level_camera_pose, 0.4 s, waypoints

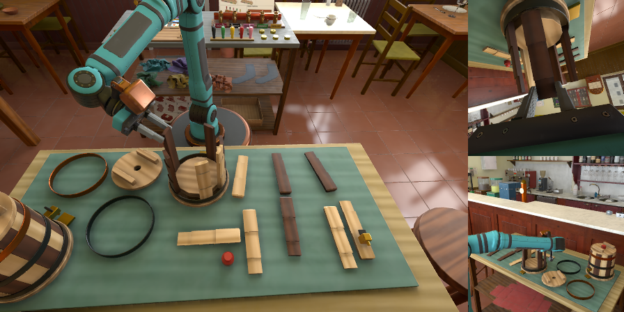R -191 447 459, 84 47 -26, 30 0 95, 36. Base. Camera 661, 2 76 64, 100 -3 0
R452612365584547474530500595036 B500500500

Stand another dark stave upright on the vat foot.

R452615365584547474530500595026
